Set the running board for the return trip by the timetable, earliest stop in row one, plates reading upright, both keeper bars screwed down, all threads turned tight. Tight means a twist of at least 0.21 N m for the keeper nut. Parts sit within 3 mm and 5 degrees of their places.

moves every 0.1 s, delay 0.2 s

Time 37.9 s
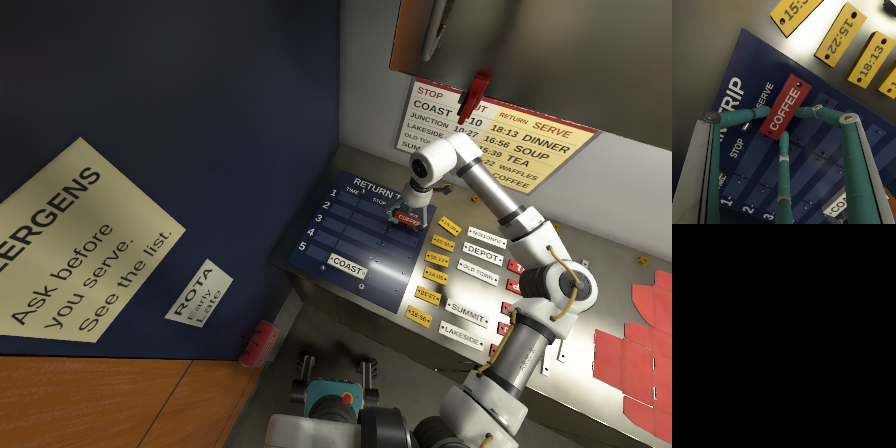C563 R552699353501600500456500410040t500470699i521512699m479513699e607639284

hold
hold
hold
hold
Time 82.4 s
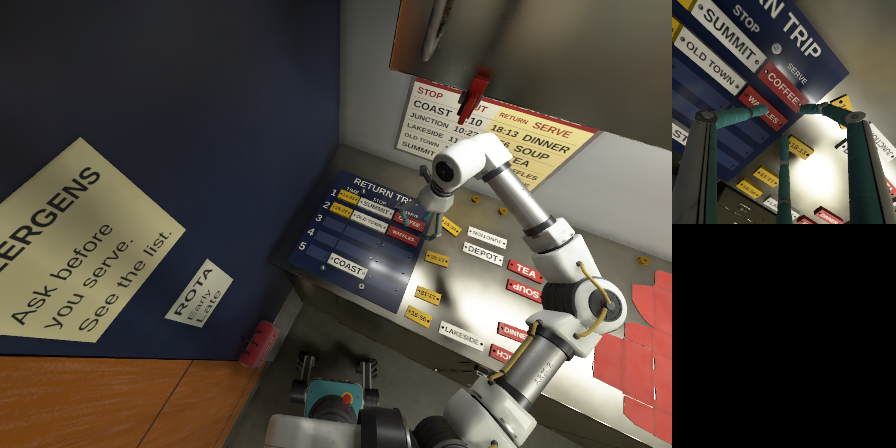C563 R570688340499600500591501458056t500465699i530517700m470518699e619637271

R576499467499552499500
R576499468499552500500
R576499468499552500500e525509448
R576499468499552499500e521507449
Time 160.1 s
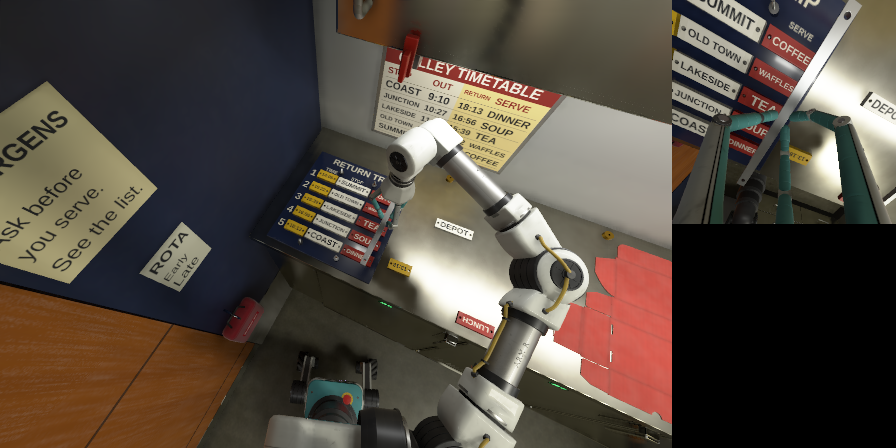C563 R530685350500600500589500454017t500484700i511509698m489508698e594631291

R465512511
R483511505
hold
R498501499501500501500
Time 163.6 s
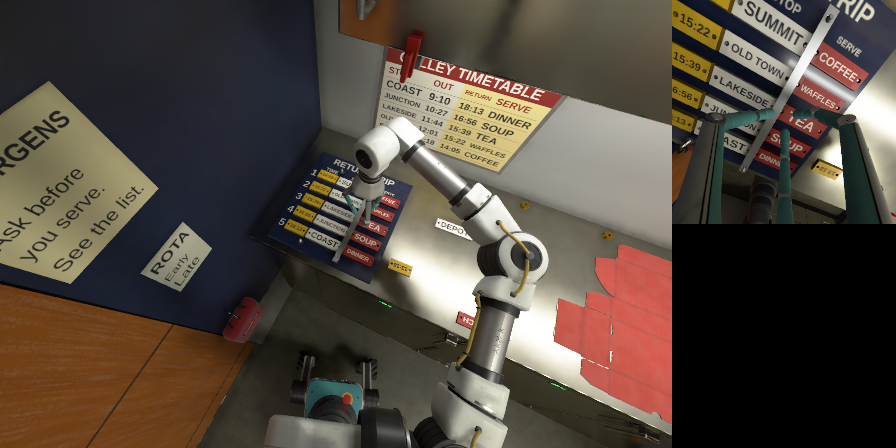C563 R522687352499600500589501455034t500475700i520512699m480512699e591632293

R573498465m499500500
R573498465e555509453
R573498464499499499500e551509450
R573499465e547509447
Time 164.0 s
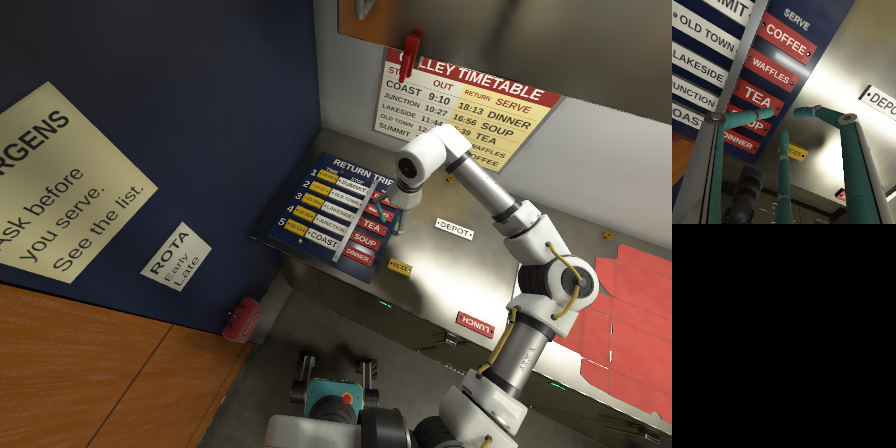C563 R546685342499600500589501455036t500475700i521512699m479512699e611634279

R573499465e543510445
R573499464
R573499464
R573499465
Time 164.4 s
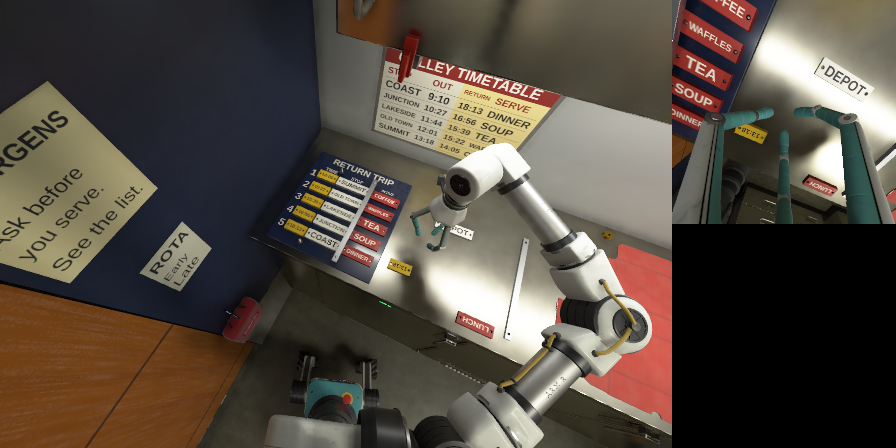C563 R571685330499600500590501456036t500475700i521512699m479512699e626637261

R574498465500499499500
R574498465
R573498464
R573499464
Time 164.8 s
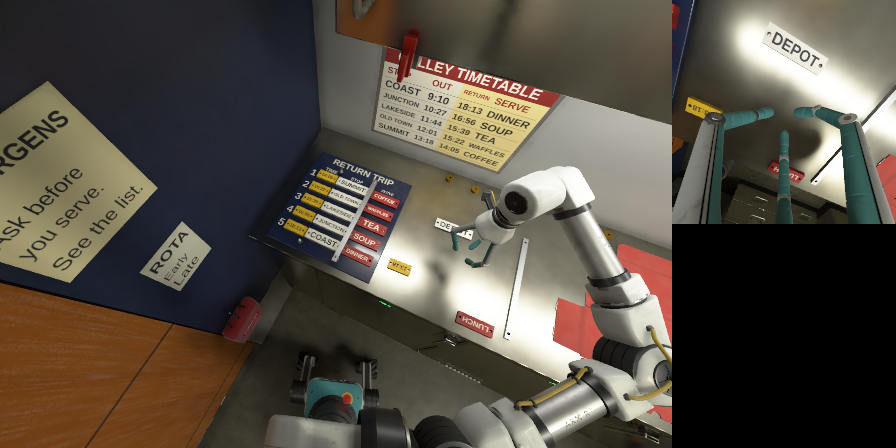C563 R596685319499600500590501456036t500475700i521512699m479512699e636642242

R571501465
R564511469
R552521475
R532529483
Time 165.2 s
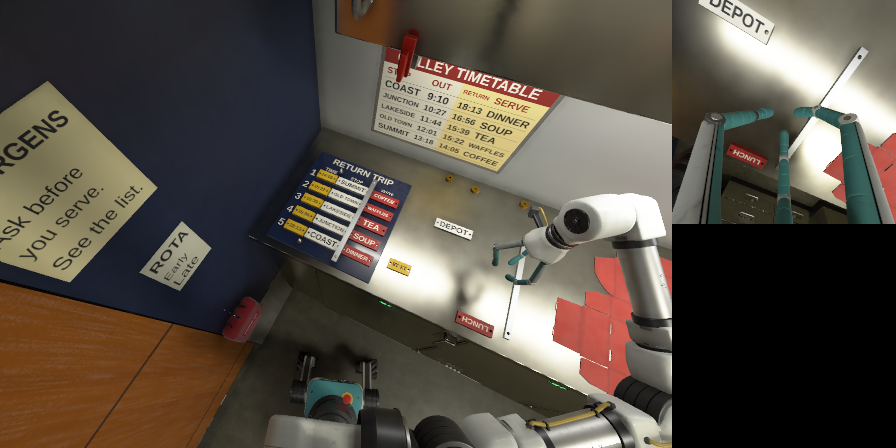C563 R621686308499600500590501457036t500475700i521512699m479512699e640647225

R515529491
R504520497
hold
hold
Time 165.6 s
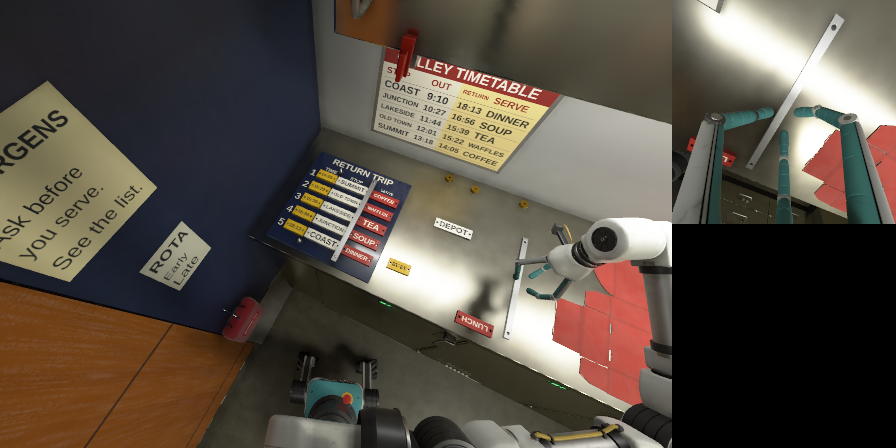C563 R632696303499600500590500457036t500475700i521512699m479512699e640650218

hold
hold
R499504499
R499509500500499499500
R499513500
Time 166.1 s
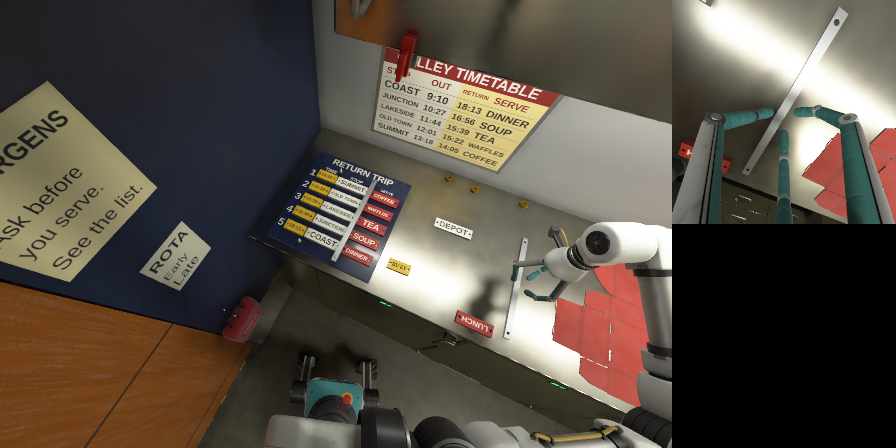C563 R632697303500600500590500457036t500475700i521512699m479512699e640650218

R499514500
R499511499
R499508499
hold
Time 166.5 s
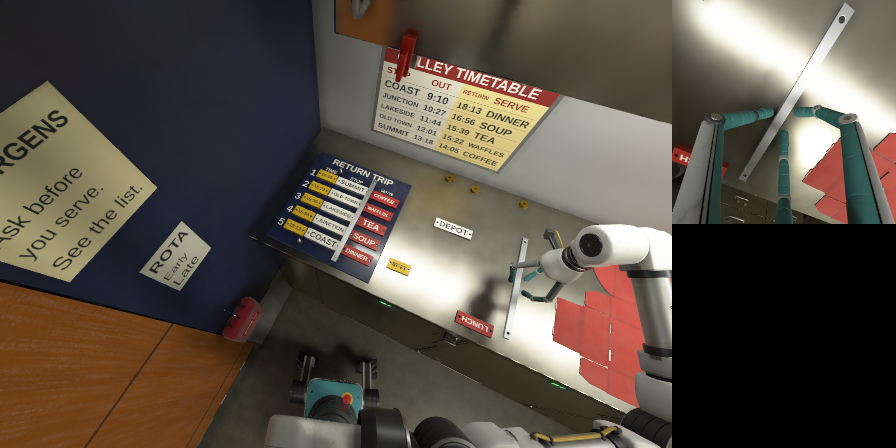C563 R632702303500600500590499457036t500475700i521512699m479512699e640651217

hold
hold
R499500499t500503500i498499500m502499500
Rt500505500i493496500m507496500
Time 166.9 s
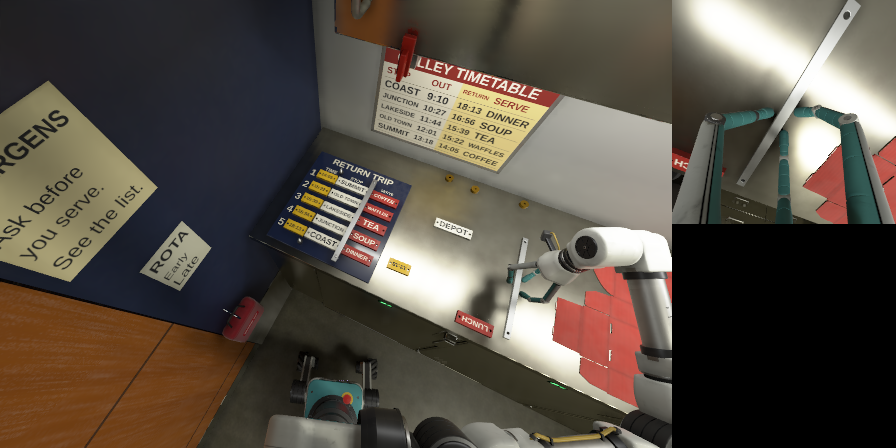C563 R632703303500600500590500457036t500476700i521512699m479512699e641651217

Rt500505500i496498500m504498500
Rt500505500i496498500m504498500
Rt500505500i496498500m504498500
Rt500501500i499499500m501499500
Rt500505498i495497498m505496498
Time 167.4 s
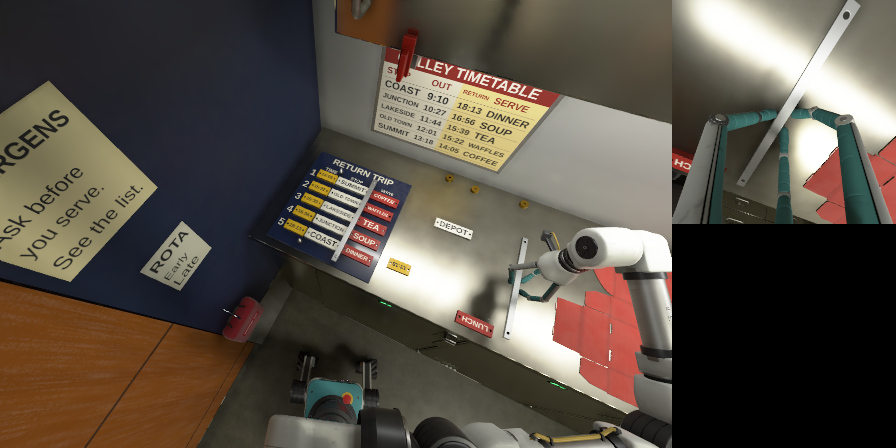C563 R632703303500600500590500457023t500482700i515509699m485509699e641651217

Rt500506498i493496497m507496497
Rt500507498i494496498m506496498
Ri497496499
Rm502496499
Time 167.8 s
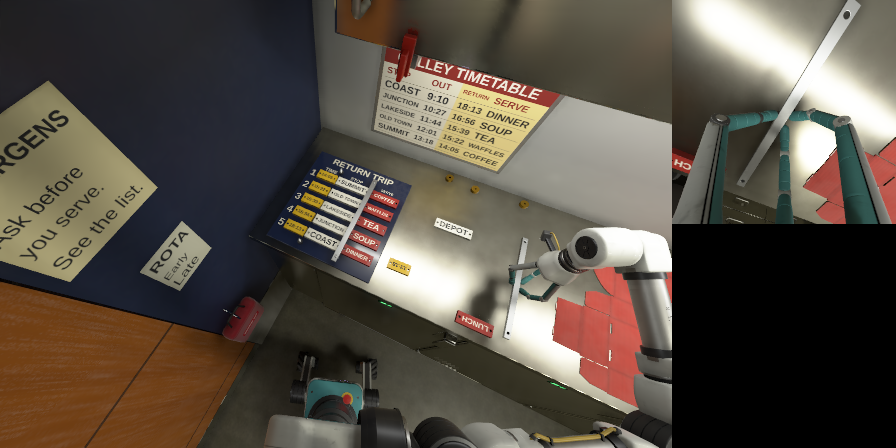C563 R632703303500600500590500457017t500483699i511508698m489508698e641651217

Ri499495499
hold
Rm501495499
hold
R499494499
R499484499
R495467501
R489449504e499488516
R474448510i500495499m500495499e498485525
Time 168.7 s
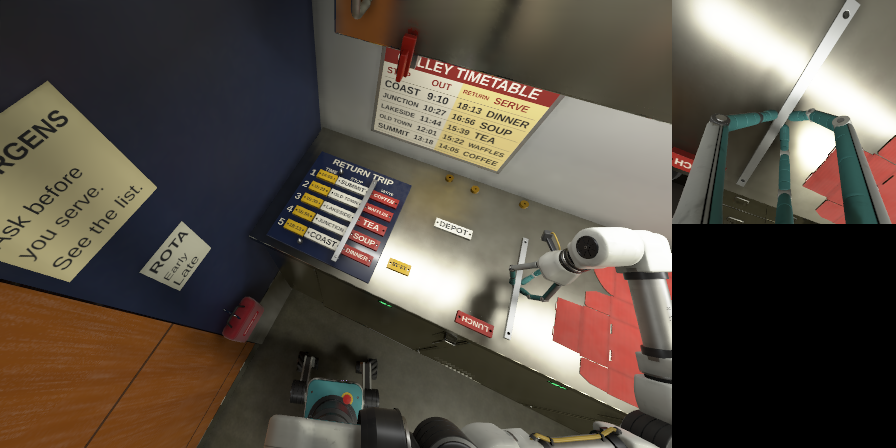C563 R632699303500600500590500457017t500483699i511508698m489508698e640651218

R453462520e496482534
R436480528
R426492533i496497499m504497499
R423496533
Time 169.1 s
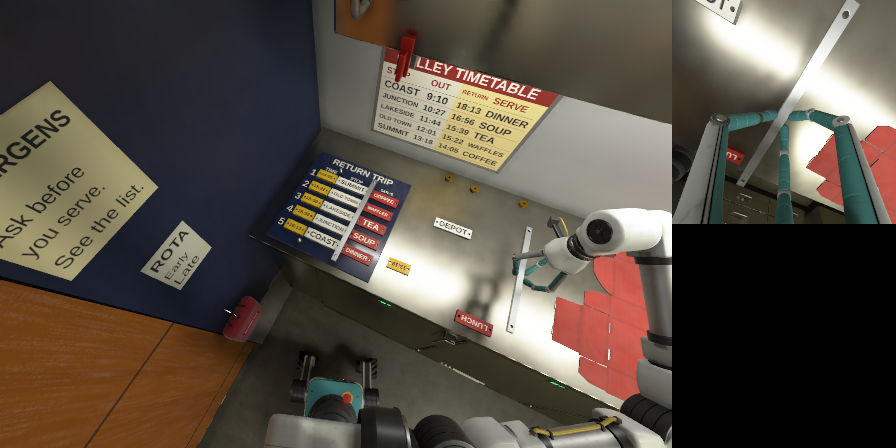C563 R622687308500600500590500457017t500482699i511507698m489507698e639645229

R422498533
R423499533
R422499533e476488554
R423499533
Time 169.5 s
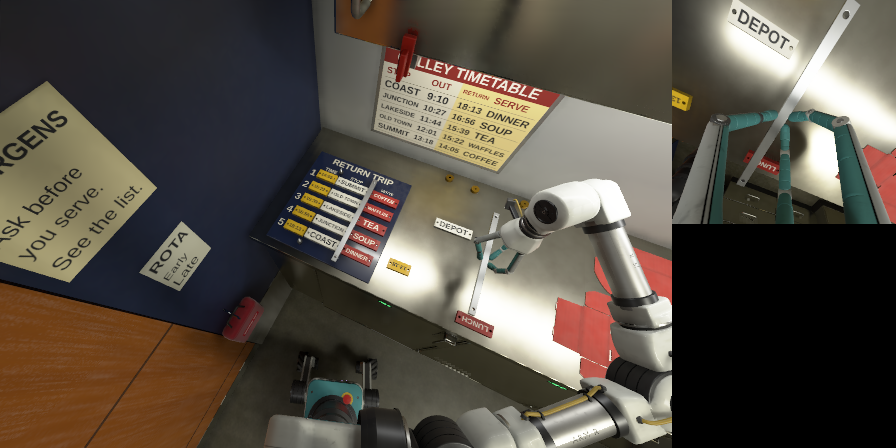C563 R597685319501600500590499457016t500483699i510508698m490508698e633641247

R423498534501501500500
R423498533
R422499533
R423499533e454492552
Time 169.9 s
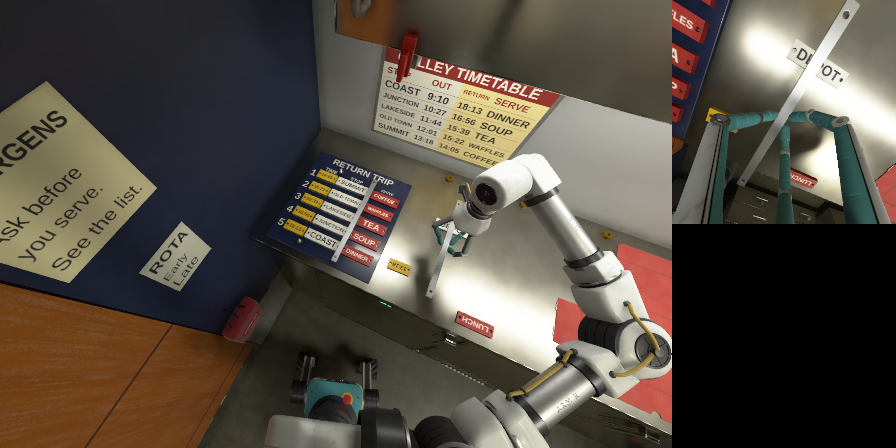C563 R571685330501600499590499457016t500483699i510508698m490508698e622636266

R423499533e449491550
R423499534i498495498m502495498e445492547
R423498533e441493544
R423499533e437495541
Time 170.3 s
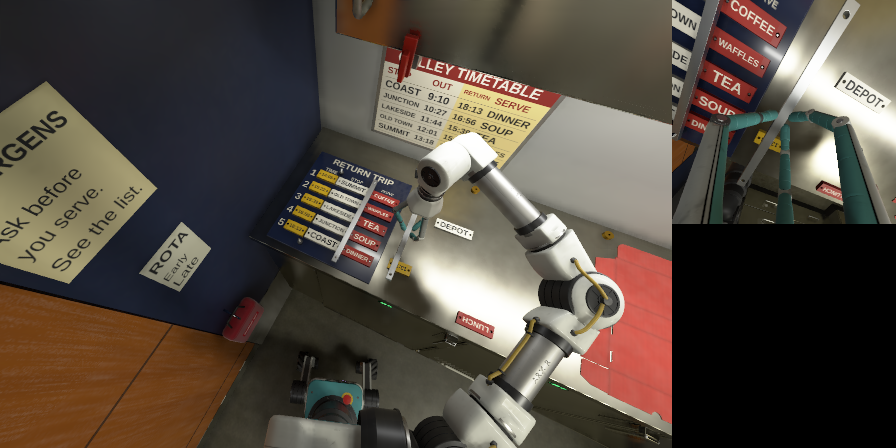C563 R546686341501600499590499457016t500483699i510508698m490508698e605633284

R423499533i497497499m503497499e433495537
R423499533
R423498533
R424499532
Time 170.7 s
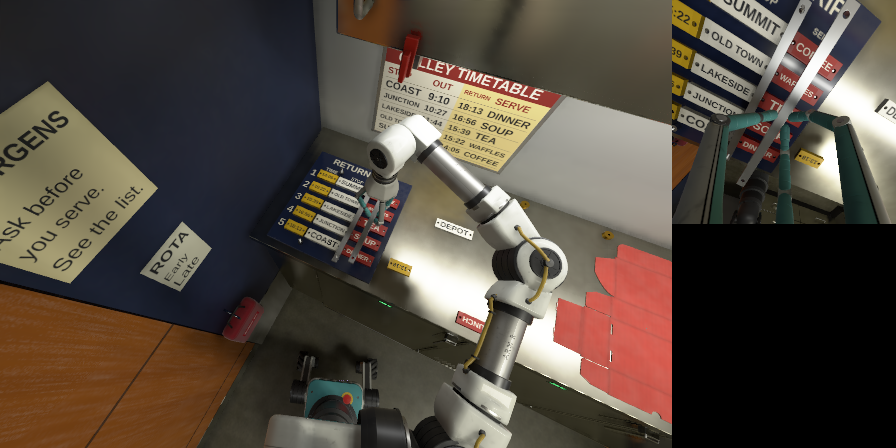C563 R517686355501600499590499457016t500483699i510508698m490508698e582630297

R427500531
R438505526
R456511518
R475513510
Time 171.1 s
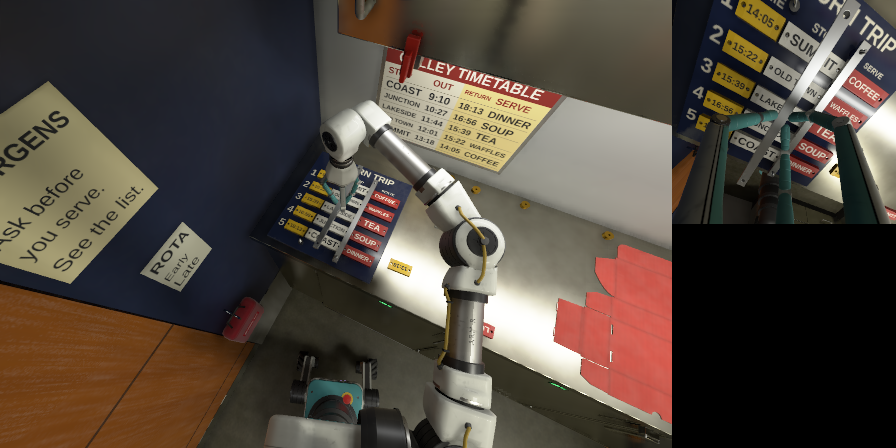C563 R496686364501600499590499457016t500483699i510508698m490508698e555630304

R490509504
hold
hold
hold
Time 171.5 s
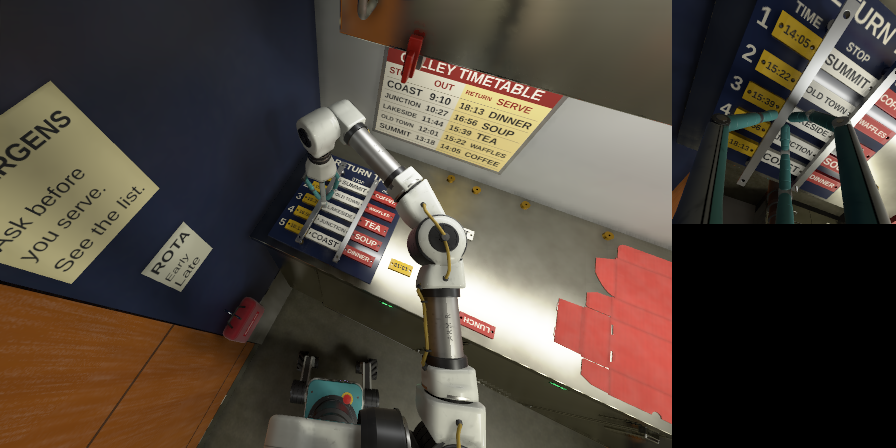C563 R488690368501600500590499457016t500483699i510508698m490508698e549632305

R500500499501500501500
R500502499500501501500
R500503499500501501500
R499505499
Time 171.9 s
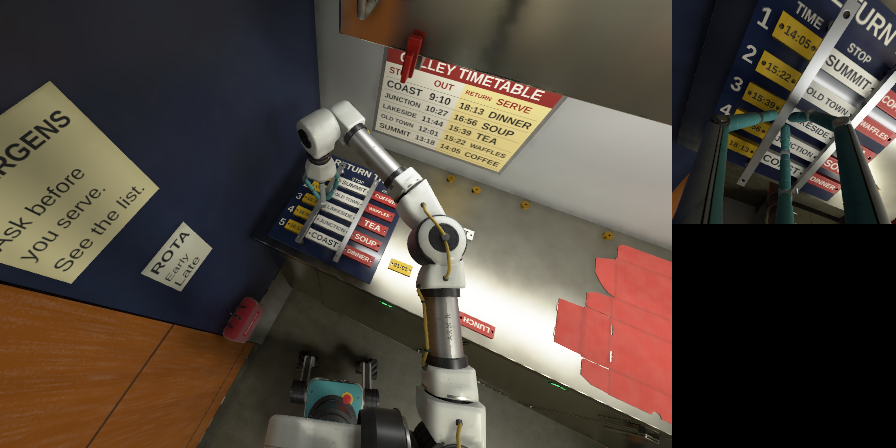C563 R488691368500600500590500456016t500483699i510508698m490508698e550633305

R499507499
R499509499
R499510499
R499510499
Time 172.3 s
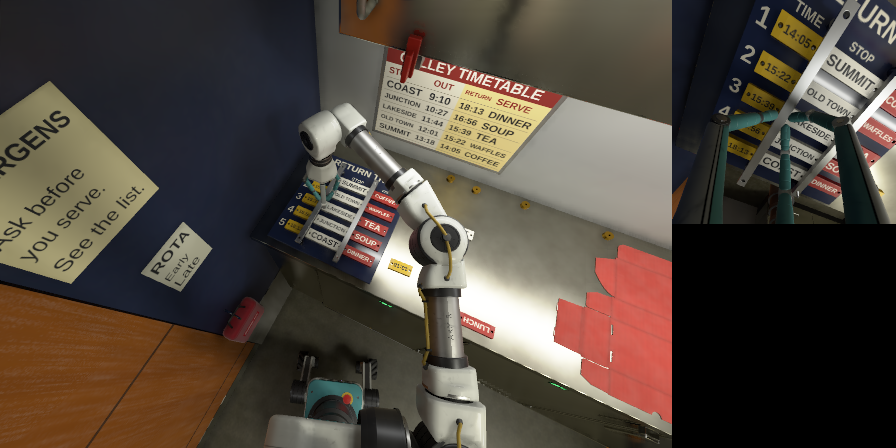C563 R488693369500600500590500456016t500483699i510508698m490508698e550634305

R499508498
R499506498
hold
hold
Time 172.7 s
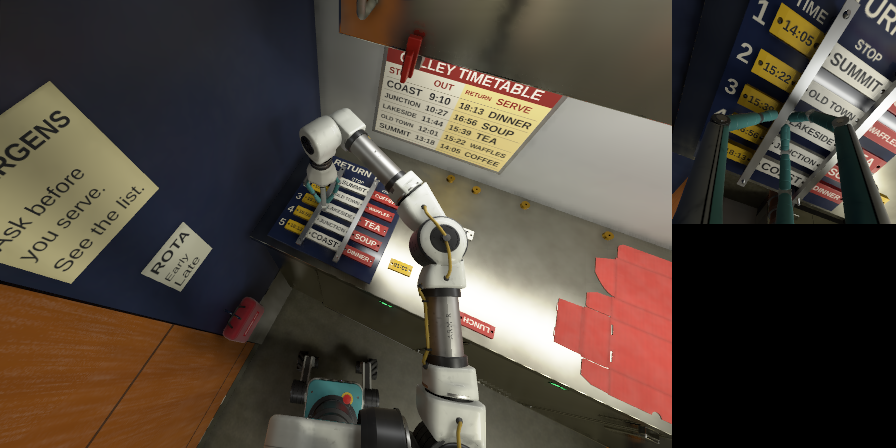C563 R488697368500600500590500456016t500483699i510508698m490508698e551636306

hold
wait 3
R500499499
hold
hold
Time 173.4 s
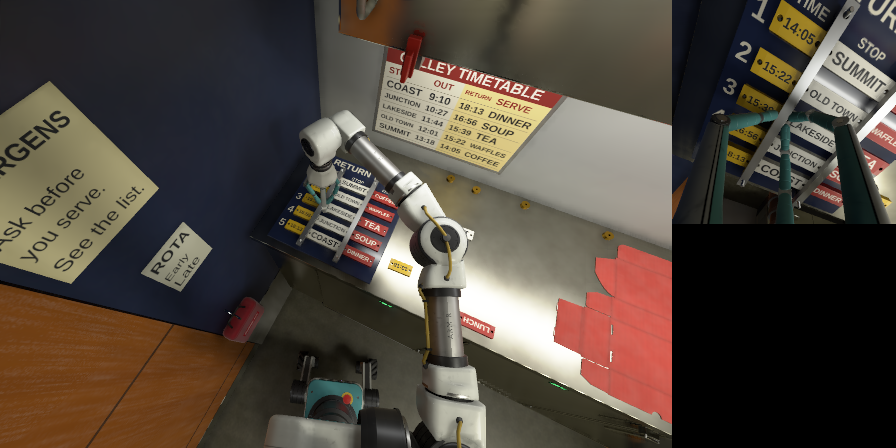C563 R488697368500600500590500456016t500483699i510508698m490508698e551636306

Rt500503499i499498499m501498499
Rt500499500i500499500m500500501
R499500499i501500500m499500500
R499498499t500499500i502501500m498501500
R499488498t500498500i502501500
R503476497500501500500t500497500i503502500m497501500
R519467493501508500500t500495500i507503501m493503501
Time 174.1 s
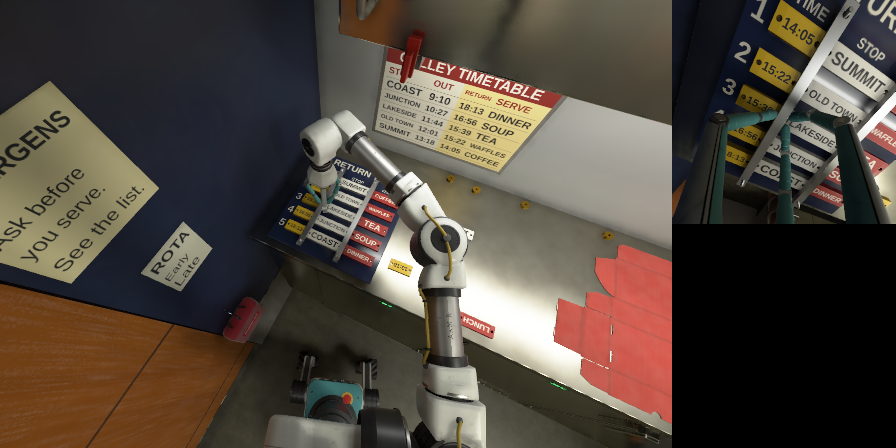C563 R488696368500600500590500456020t500480699i512509698m488509698e551636306

R540466488501515499500i508503501m492503501
R562476483501523499500m494502501
R575487480501528499500i503501500m496501500
R582496478502532500500
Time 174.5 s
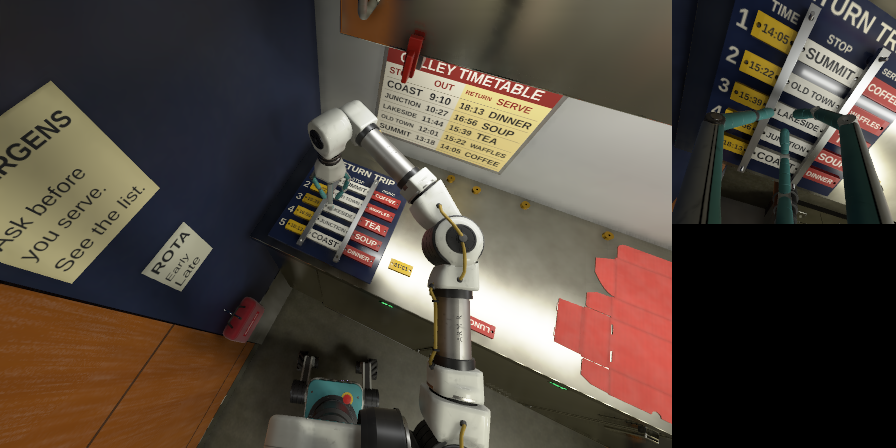C563 R503686365500600502580501440035t500475699i520512699m480512699e563630303

R584499477502533500500i501500500m499500500
R584499477502533500500
R583499477501533500500e566503464
R583499477501533500500e562503460
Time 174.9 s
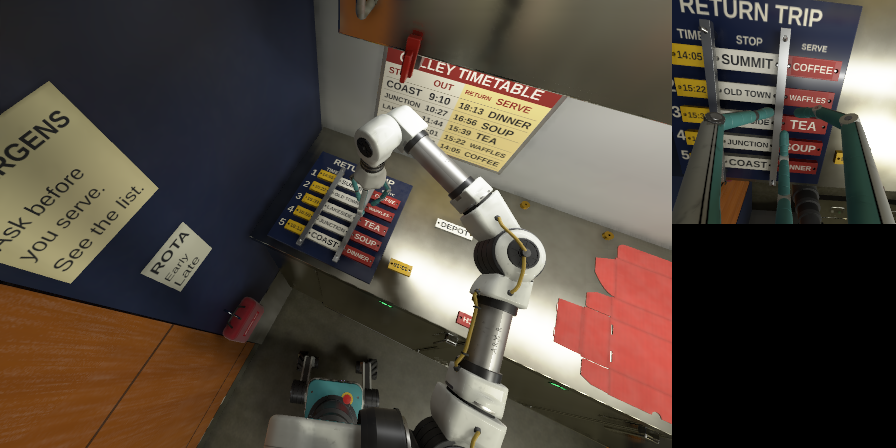C563 R527686359501600504556503417036t500475699i521513699m479513699e589631294

R583499477502533500500e558503457
R584499477502532500500
R584499477502532500500
R584499477502532500500
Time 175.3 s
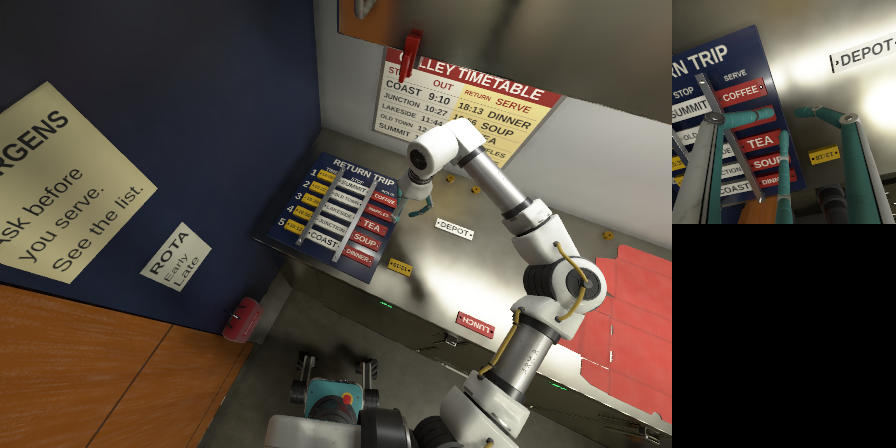C563 R559686351502600506516506401036t500475699i521513699m479512699e609631280

R584500477502533500500
R584499477502533500500
R584499477503533501500e532508452
R583499477503532501500
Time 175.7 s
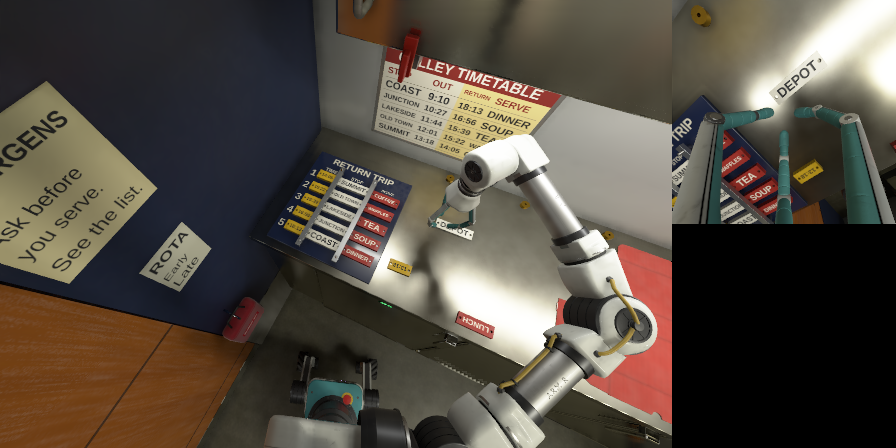C563 R588686344504600508477508403036t500475699i521513699m479512699e624635263

R583499477503532501500
R584499477503532501500
R584499477503533502500
R584499477504533502500
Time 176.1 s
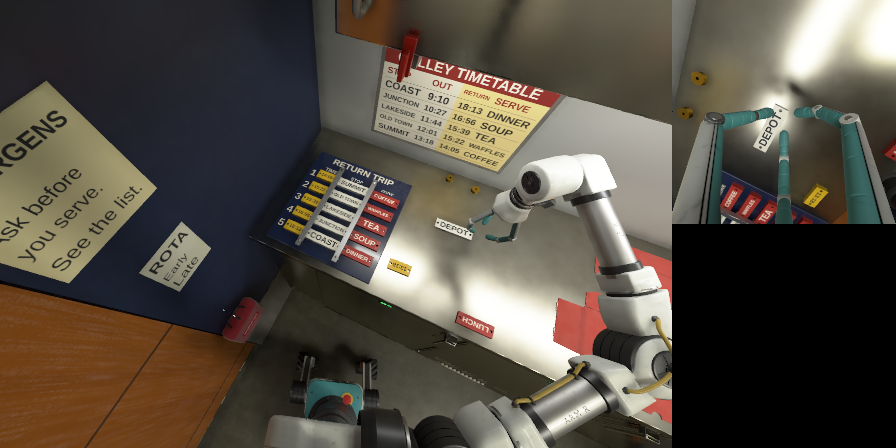C563 R613686338505599510447511416036t500475699i521513699m479512699e632638248

R584499477504533502500
R584499477504532501500
R584499477504532502500e507503480
R583499477504532502500
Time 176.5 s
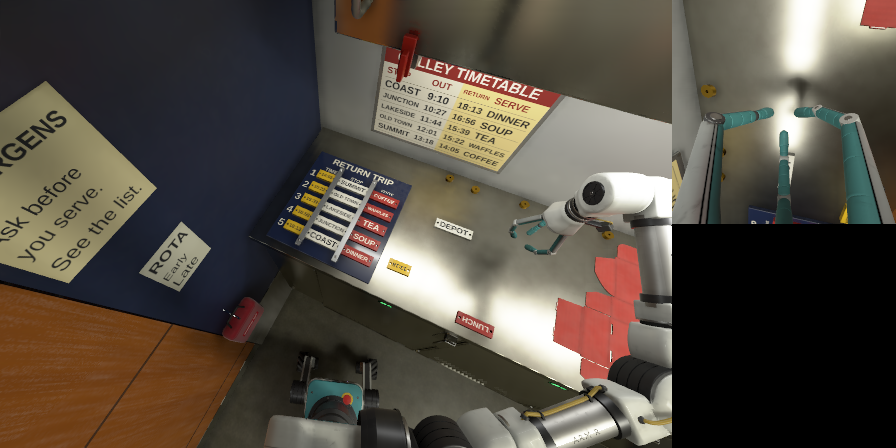C563 R642686331505599512419511443036t500475699i521513699m479512699e636642237

R583499477504532502500
R580499478504531502500
R575499479504529502500
R561499482503524501500
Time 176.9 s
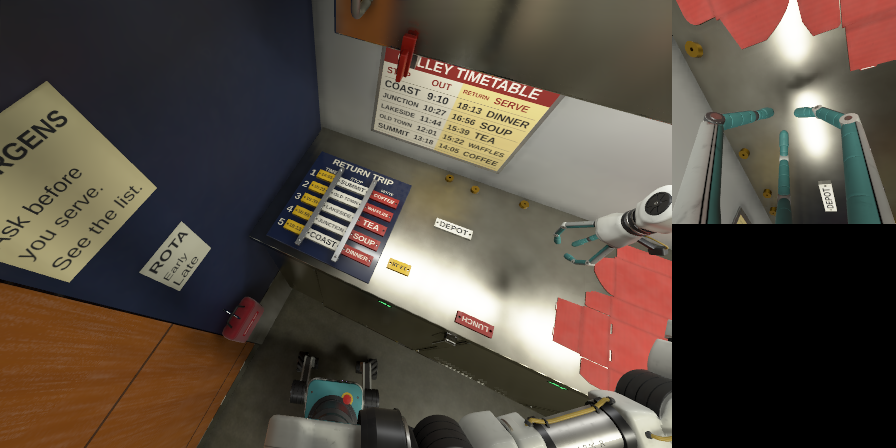C563 R671686324507599514403510477036t500475699i521512699m479512699e637642233

R544499486502518501500
R525499492501511500500
hold
hold
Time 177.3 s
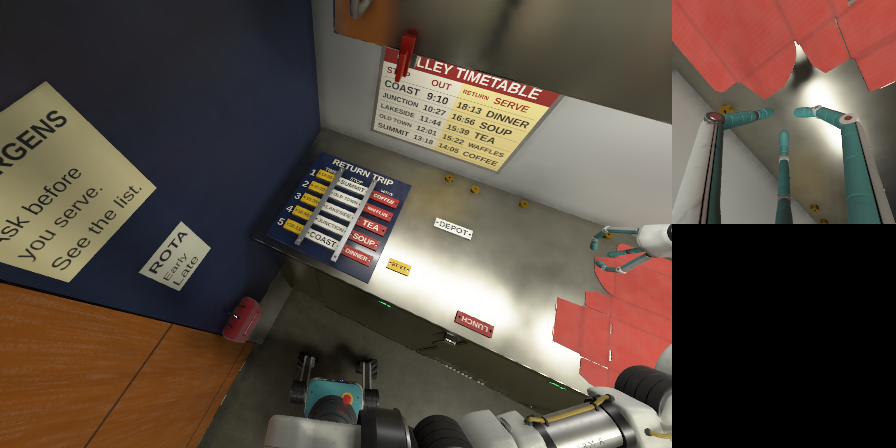C563 R688687320507599515400507501036t500475699i521512699m479512699e636641235

hold
hold
hold
hold
R497497499
